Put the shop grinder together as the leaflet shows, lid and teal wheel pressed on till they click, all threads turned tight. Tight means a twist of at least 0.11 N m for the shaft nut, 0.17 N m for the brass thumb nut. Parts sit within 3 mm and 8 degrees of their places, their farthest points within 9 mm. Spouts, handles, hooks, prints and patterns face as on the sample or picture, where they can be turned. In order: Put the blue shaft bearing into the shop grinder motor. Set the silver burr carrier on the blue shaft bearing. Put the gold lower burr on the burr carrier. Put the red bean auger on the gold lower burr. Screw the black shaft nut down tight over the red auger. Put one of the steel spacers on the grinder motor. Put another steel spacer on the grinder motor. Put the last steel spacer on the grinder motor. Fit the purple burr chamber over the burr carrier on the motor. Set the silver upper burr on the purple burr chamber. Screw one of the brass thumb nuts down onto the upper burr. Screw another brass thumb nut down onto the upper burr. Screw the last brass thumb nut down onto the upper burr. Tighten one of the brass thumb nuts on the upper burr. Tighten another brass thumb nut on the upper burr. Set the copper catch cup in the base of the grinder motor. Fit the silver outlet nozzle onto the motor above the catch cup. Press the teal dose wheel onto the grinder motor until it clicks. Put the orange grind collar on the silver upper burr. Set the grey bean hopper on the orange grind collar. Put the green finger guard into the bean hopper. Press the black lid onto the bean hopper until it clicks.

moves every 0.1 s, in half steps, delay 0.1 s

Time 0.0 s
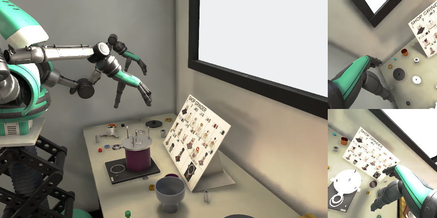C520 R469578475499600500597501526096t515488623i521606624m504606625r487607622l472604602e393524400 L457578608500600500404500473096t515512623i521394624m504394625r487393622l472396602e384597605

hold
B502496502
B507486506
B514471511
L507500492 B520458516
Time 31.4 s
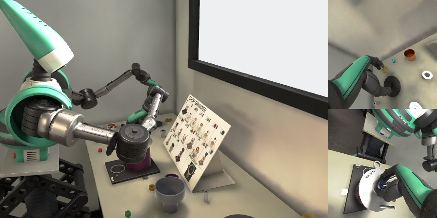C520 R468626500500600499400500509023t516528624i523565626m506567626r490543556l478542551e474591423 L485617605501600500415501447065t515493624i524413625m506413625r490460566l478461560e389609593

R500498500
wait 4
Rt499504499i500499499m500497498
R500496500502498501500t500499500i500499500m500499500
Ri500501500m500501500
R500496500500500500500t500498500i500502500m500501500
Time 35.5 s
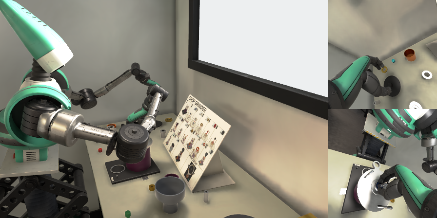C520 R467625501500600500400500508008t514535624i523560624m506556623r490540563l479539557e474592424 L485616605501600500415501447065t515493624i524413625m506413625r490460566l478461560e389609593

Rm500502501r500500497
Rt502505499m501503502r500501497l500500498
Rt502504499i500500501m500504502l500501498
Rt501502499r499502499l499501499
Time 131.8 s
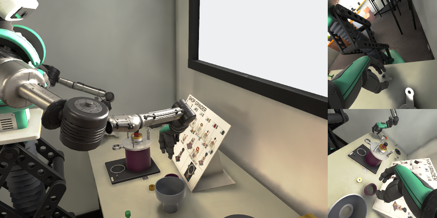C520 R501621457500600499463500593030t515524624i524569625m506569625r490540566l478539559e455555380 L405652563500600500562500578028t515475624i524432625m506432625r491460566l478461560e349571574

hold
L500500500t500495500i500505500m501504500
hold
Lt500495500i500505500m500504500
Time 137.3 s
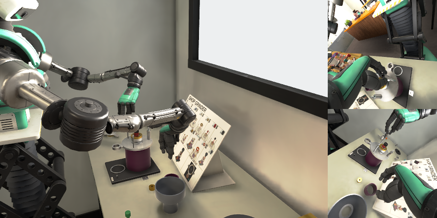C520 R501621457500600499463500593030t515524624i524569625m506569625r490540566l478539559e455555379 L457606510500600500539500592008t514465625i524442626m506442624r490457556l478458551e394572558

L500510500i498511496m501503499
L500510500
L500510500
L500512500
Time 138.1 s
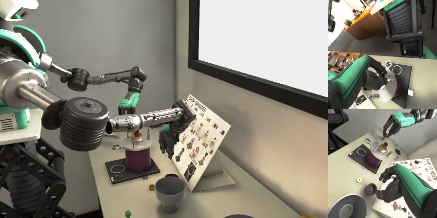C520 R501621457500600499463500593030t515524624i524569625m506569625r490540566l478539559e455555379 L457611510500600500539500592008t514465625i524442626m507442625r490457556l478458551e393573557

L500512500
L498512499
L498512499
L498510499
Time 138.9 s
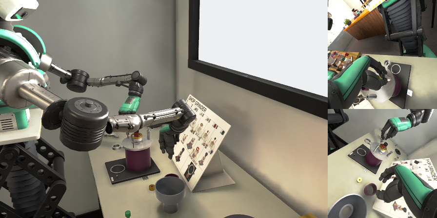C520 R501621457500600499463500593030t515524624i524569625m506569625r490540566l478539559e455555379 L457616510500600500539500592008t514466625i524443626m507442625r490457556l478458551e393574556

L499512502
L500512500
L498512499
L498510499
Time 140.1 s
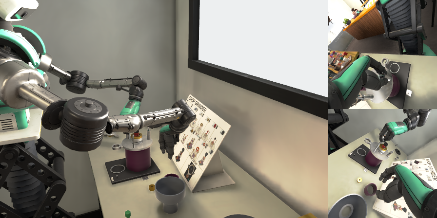C520 R501621457500600499463500593030t515524624i524569625m506569625r490540566l478539559e455555379 L457620510500600500540500592008t515466625i524443626m507442625r490457556l478458551e392576556

hold
Lm499502499
L499500502500498500500t502494498i499505498m500501499
Lt500501500i500499500m501500500
Lm501499500
Lt500501500i500498500m500498500
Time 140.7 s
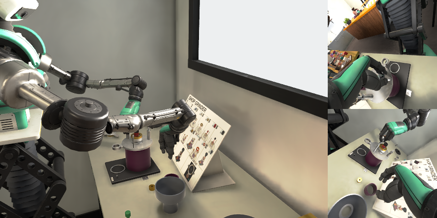C520 R501621457500600499463500593030t515524624i524569625m506569625r490540566l478539559e455555379 L457620510500600500539500592010t515467625i524442626m507442624r490457556l478458551e392576556

L498498499t500502500i500498500m500498500
L500494500t500503500i500497500m500497500
L500478500t501507500i500491500m500492501r500500503l501502502
L500460503500498500500t500501500i500497500m499498501r500500504l501502505
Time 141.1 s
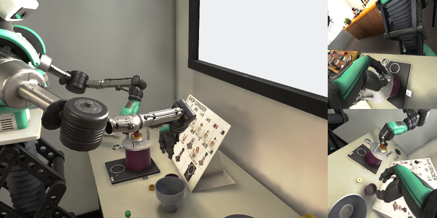C520 R501621457500600499463500593030t515524624i524569625m506569625r490540566l478539559e455555379 L457620510500600500539500592015t515469625i524440626m507439625r490457556l478458551e392576556

L499446510500492500500t500504499i500494499m499494500r500504505l500501504
L499446523498486499500r500502505l500501503
L499462538498478499500t500502500r500500503l500500502
L498482554498470499500m500499500r500499503
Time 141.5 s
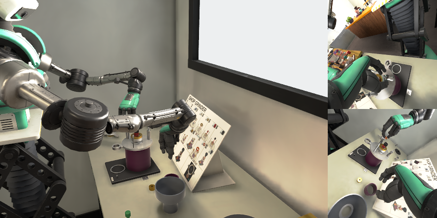C520 R501621457499600499463500593030t515524624i524569625m506569625r490540566l478539559e455555379 L457611512500600500534500594026t515474624i524433625m506433625r490460561l478460555e391574559

L499502562498464499500r500500502l501500502
L501512567500460497500r500501503l500500502
L500518568500458497500r500500502
L500518568500458497500r500501501l500500502
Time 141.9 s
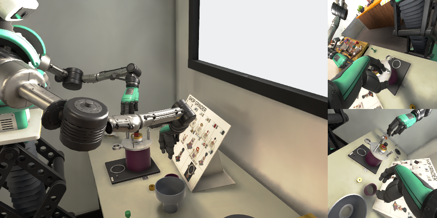C520 R501621457499600499463500593030t515524624i524569625m506569625r490540566l478539559e455555379 L457610524502600500511500599028t515475625i524432625m506432625r490459565l479461558e383573565

L498518570500460497500
L498518570501460498500
L500518568503460497500
L500520568503460497500
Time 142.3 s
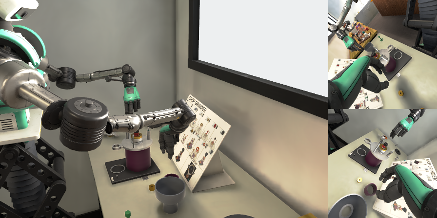C520 R501621457500600499463500593030t515524624i524569625m506569625r490540566l478539559e455555379 L457613538503600500481500598028t515475625i524432625m506432625r490460566l478461560e372573570

L500520568501460496500
L500518568500460497500
L500518568501460498500
L500518568503458497500
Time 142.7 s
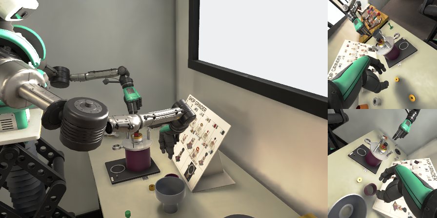C520 R501621457500600499463500593030t515524624i524569625m506569625r490540566l478539559e455555379 L457617552505600502454501589028t515475625i524432625m506432625r490460566l478461560e364573572

L500520568503458497500
L500518568503460497500
L500518568503460497500
L499518565503460497500
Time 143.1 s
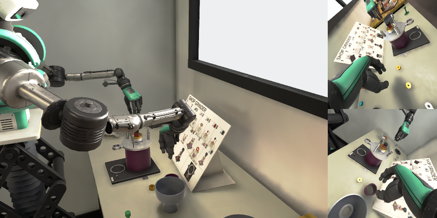C520 R501621457500600499463500593030t515524624i524569625m506569625r490540566l478539559e455555379 L457621567506600505431500572028t515475625i524432625m506432625r490460566l478461560e357572574

L500518568503460500500e481490507
L500518568503460500500
L501518567504460498500
L501520567504458498500
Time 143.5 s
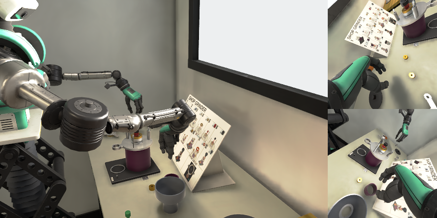C520 R501621457500600499463500593030t515524624i524569625m506569625r490540566l478539559e455555379 L457625581505600508413500550028t515475625i524432625m506432625r490460566l478461560e354570575

L501518567503458500500
L500518568503460500500
L501518567504460498500
L502518568504460498500
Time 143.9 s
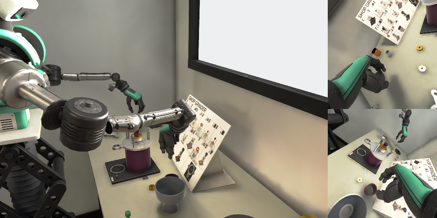C520 R501621457500600499463500593030t515524624i524569625m506569625r490540566l478539559e455555379 L457629595502599510403500522028t515475625i524432625m506432625r490460566l478461560e353570575

L501518569503460500500
L501516569504460501500
L501518567504458501500
L501518567504458501500
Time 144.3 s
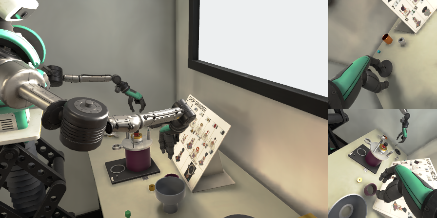C520 R501621457500600499463500593030t515524624i524569625m506569625r490540566l478539559e455555379 L457633609499599512400500494028t515475625i524432625m506432625r490460566l478461560e355572574

L502518568504460501500
L502518568504460501500
L501518567504460501500
L501518564504462501500
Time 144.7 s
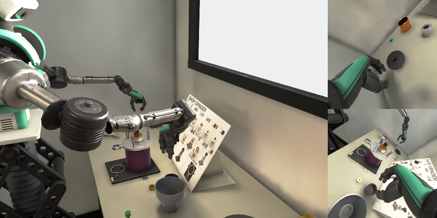C520 R501621457500600499463500593030t515524624i524569625m506569625r490540566l478539559e455555379 L456637623495599513406500465028t515475625i524432625m506432625r490460566l478461560e362573572

L501518557504466501500
L502520547503472500500
L501518533503480500500
L502514520502488501500
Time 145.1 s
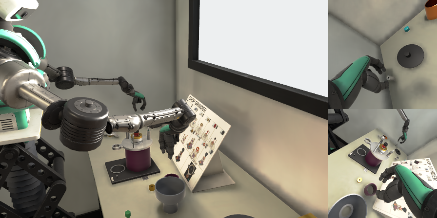C520 R501621457500600499463500593030t515524624i524569625m506569625r490540566l478539559e455555379 L456641635491599513417500444028t515474625i524432625m506432625r490460566l478461560e372573570

L502506510502494501500
L500502506
hold
hold
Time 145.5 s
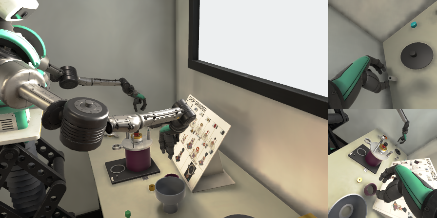C520 R501621457500600499463500593030t515524624i524569625m506569625r490540566l478539559e455555379 L457643637490599513421500439028t515474625i524432625m506432625r490460566l478461560e376572569

hold
L497512500498500499500
L496526499495500496500
L496538499
L497540500
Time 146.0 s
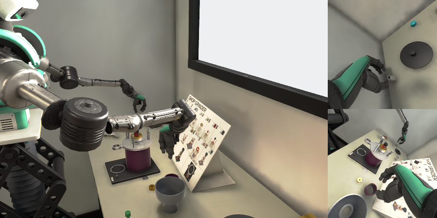C520 R501621457500600499463500593030t515524624i524569625m506569625r490540566l478539559e455555379 L456645637491599512421500439028t515474625i524432625m506432625r490460566l478461560e377573568

L500534500
L502524501
L500512500
L500504500
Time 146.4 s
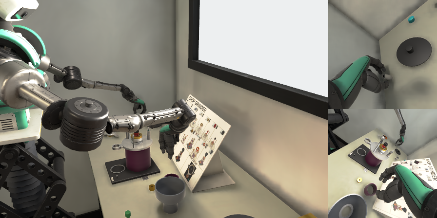C520 R501621457500600499463500593030t515524624i524569625m506569625r490540566l478539559e455555379 L456652637491599511421500439028t515474625i524432625m506432625r490460566l478461560e383572566

hold
Lt500496499i500501500m500502500
Lt500494499i500503500m500504500
Lt500494500m500505500
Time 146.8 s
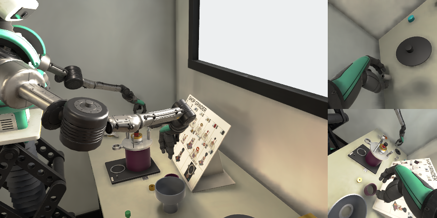C520 R501621457500600499463500593030t515524624i524569625m506569625r490540566l478539559e455555379 L456653637491599511421500439027t515474625i524432625m506432625r490460566l478461560e383572566

Li500504500m500505500
Lt500497500i500504500m500505500
Lt500496500m500505500
Lt500496500i500504500m500505500
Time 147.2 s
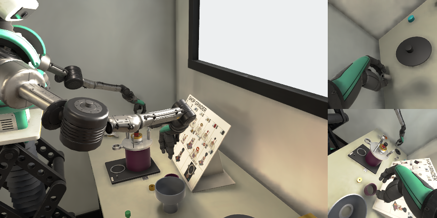C520 R501621457500600499463500593030t515524624i524569625m506569625r490540566l478539559e455555379 L456653637491599511421500439016t515468624i524436625m506438625r490460566l478461560e383572566

Lt500496500i500504500m500505500
Lt500501500m500502500
Lt500497499i499500500
Lt501491497i499501499m500502498r500499499l501500499
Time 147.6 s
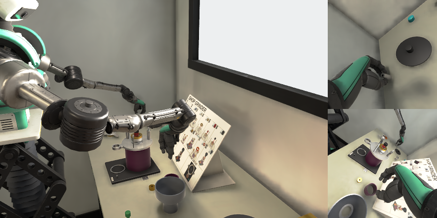C520 R501621457500600499463500593030t515524624i524569625m506569625r490540566l478539559e455555379 L456653637491599511421500439011t515467625i524440625m506443626r490460566l478461560e383572566

Lt501486496i499503499m500504498r500500497l501500497
Lt501486495i499506498m500506497
Lt501488496r500500497
Lr500500497l501500498
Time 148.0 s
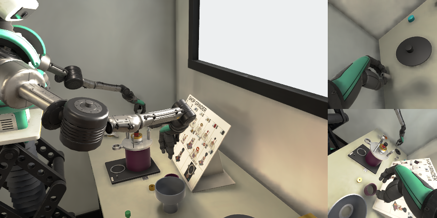C520 R501621457500600499463500593030t515524624i524569625m506569625r490540566l478539559e455555379 L456653637491599511421500439008t515463624i524438625m506443625r490460563l479461557e383572566

Lt501490497i499507498l501500498
Lr500500497l500500498
L500496500r500500497l500500498
L500482494498502499500
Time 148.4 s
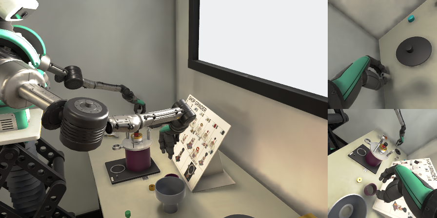C520 R501621457500600499463500593030t515524624i524569625m506569625r490540566l478539559e455555379 L456653637491599511421500439008t515464624i524439625m506443625r490460561l479461555e383572566

L499466486498504499500r500499498l500499498
L500458463500510500500
L502456439500518500500
L504460416500526500500r499499499l500499499
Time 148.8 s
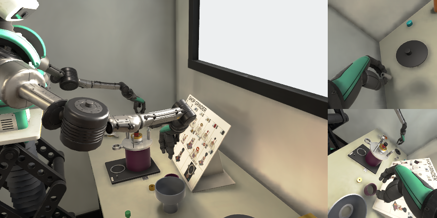C520 R501621457499600499463500593030t515524624i524569625m506569625r490540566l478539559e455555379 L456647634492599511419500442008t515464624i524439625m506443625r490460558l479460553e375574568

L505460399500532500500e427502514
L506462389499534502500
L506460389497534500500t500489497r500499499l500499499
L504462390497534500500
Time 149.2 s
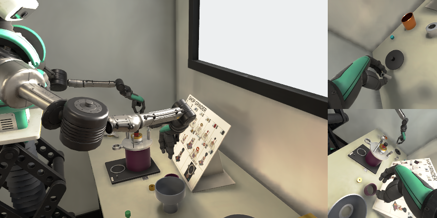C520 R501621457500600499463500593030t515524624i524569625m506569625r490540566l478539559e455555380 L457639615494599514409501459008t515464624i524439625m506443625r490459557l478459552e360576570

L506460392497536500500
L506460392497536500500
L506460392500534500500
L506462392500534500500
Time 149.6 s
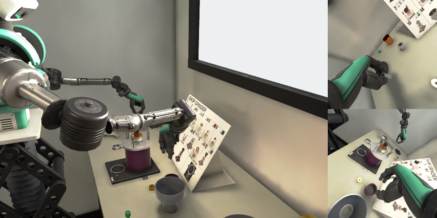C520 R501621457499600499463500593030t515524624i524569625m506569625r490540566l478539559e455555380 L459631593498599514402500483008t515464624i524439625m506443625r490458556l478458551e353574572

L507462390500534500500
L506460392497534500500
L507460390497534500500
L507460393499534502500
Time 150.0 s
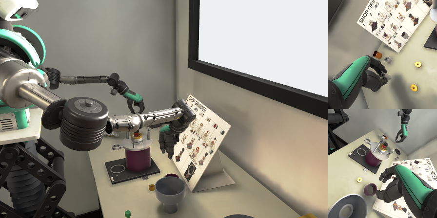C520 R501621457499600499463500593030t515524624i524569625m506569625r490540566l478539559e455555380 L460624571501599515400500506008t515464624i524439625m506443625r490458556l478458551e351574572

L507460393500536500500
L506460392498534499500
L506460392498534499500
L506460392499534502500
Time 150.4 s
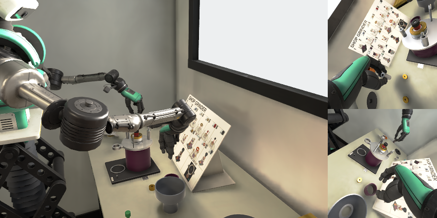C520 R501621457500600499463500593030t515524624i524569625m506569625r490540566l478539559e455555380 L462616549505599514405500530008t515464624i524439625m506443625r490458556l478458551e356575571

L506460392500534500500
L506462392500534500500
L506462392500534500500
L506462392499534502500m500504498r500499499
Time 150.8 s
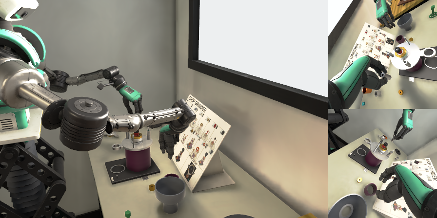C520 R501621457500600499463500593030t515524624i524569625m506569625r490540566l478539559e455555380 L463608527508599513414500552008t515464624i524439625m506443625r490458556l478458551e365578568

L506464392497534500500
L506472395498534499500
L505484399500532500500
L505496412500528500500
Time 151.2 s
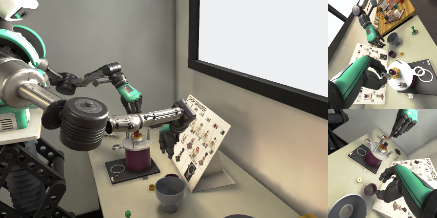C520 R501621457500600499463500593030t515524624i524569625m506569625r490540566l478539559e455555380 L465601504510599510429500571008t515464624i524439625m507443625r490457556l478458551e378579562

L504504427500522500500
L502508452498516499500
L501510472498510499500
L499508486
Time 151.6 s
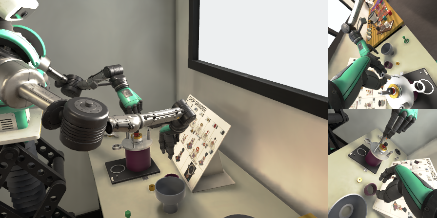C520 R501621457500600499463500593030t515524624i524569625m506569625r490540566l478539559e455555380 L466602489512599509442500582008t515464624i524439625m507443625r490457556l478458551e386581555

L500504494
hold
hold
hold
L499502502499500502500
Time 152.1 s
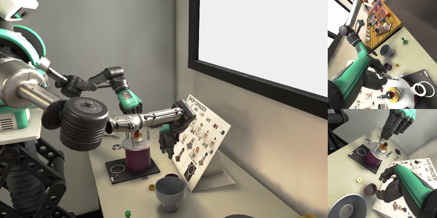C520 R501621457500600499463500593030t515524624i524569625m506569625r490540566l478539559e455555380 L466603487512599508444500583008t515464624i524439625m507443625r490457556l478458551e386581554

L499506504496500502500
L500508506496500502500
L502510504
L500510500
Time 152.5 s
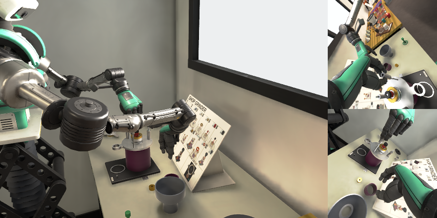C520 R501621457500600499463500593030t515524624i524569625m506569625r490540566l478539559e455555380 L466604488511599506444501583008t515464624i524439625m507443625r490457556l478458551e385581554

L498512499
L497512500
L499512502
L502510501
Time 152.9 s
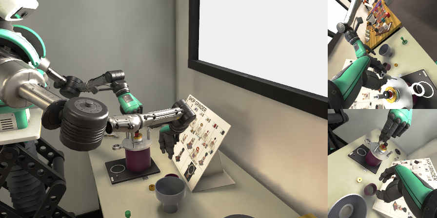C520 R501621457500600499463500593030t515524624i524569625m506569625r490540566l478539559e455555380 L466607488511599506444501583008t515464624i524439625m507443625r490457556l478458551e384582554

L502510501
L502510501
L500512500
L500512500
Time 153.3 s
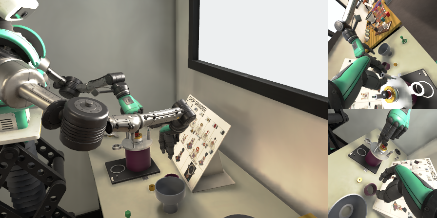C520 R501621457500600499463500593030t515524624i524569625m506569625r490540566l478539559e455555380 L466609488511599506444501583008t515464624i524439625m507443625r490457556l478458551e384583554

L500510500
L497510500
L498512499
L498512499
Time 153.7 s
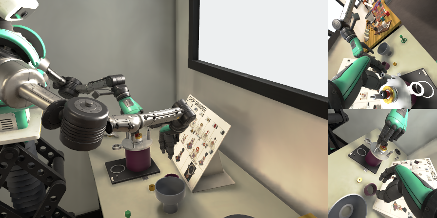C520 R501621457500600499463500593030t515524624i524569625m506569625r490540566l478539559e455555380 L466612488511599506444501583008t515464624i524439625m507443625r490457556l478458551e383583554

L498512499
L498512499
L498512499t502489496i498507498m499504499
L498512499
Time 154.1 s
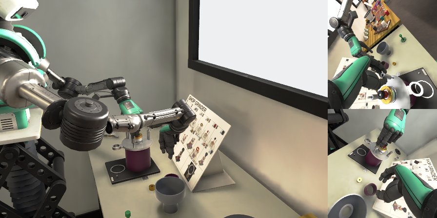C520 R501621457499600499463500593030t515524624i524569625m506569625r490540566l478539559e455555380 L466614488511599506444501583008t514464624i524439625m507443625r490457556l478458551e382584554

L498512499
L498512499
L498512499
L498512499
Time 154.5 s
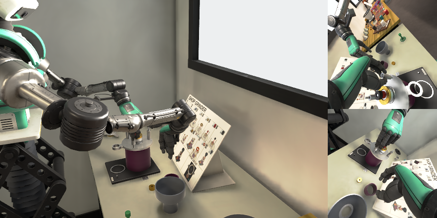C520 R501621457500600499463500593030t515524624i524569625m506569625r490540566l478539559e455555380 L466617488511599506444501583008t514464624i524439625m506443625r490457556l478458551e382584553

L498510499
L498510499
L498512499
L498512499
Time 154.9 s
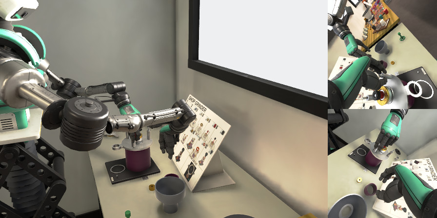C520 R501621457500600499463500593030t515524624i524569625m506569625r490540566l478539559e455555380 L466619488511599506444501583008t514464624i524439625m506443625r490457556l478458551e381585553

L498510499
L498506499
hold
hold
L500498500
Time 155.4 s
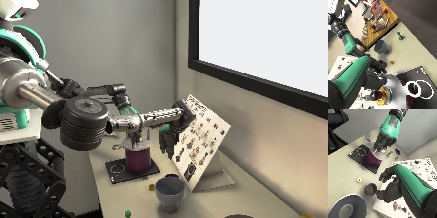C520 R501621457500600499463500593030t515524624i524569625m506569625r490540566l478539559e455555380 L466621488511599506444501583008t514464624i524440625m506443625r490457556l478458551e380585553

hold
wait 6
R502512504500506500500t500498500i500502500m500502500 L500502500502498501500t502491497i499506498
R505528512500514500500t500493500i500508500m500507500 Lt501496499i500502499m500501499
R507556519500522500500t500487500i500513500m500513500 L498502499t500501500i500499500m500499500
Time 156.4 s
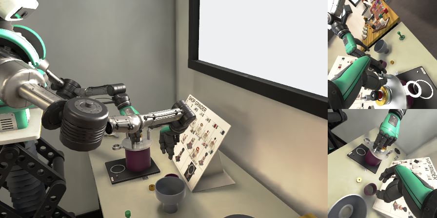C520 R501623458499600499466500594032t515523624i524570625m506570625r490540566l478539559e455556380 L466621488511599507443501582008t514465624i524440625m506443625r490457556l478458551e381585553

R510576525500528500500t500484500i500516500m500516500 Lt500501500
R510582522500526500500t500486500i500514500m500514500 Lt500502500i500498500m500498500
R508572518500522500500t500491500 L500498500t500502500i500497500m500497500
R505554512501514498500 L500482500t500504500i500495500m500495500r500500501
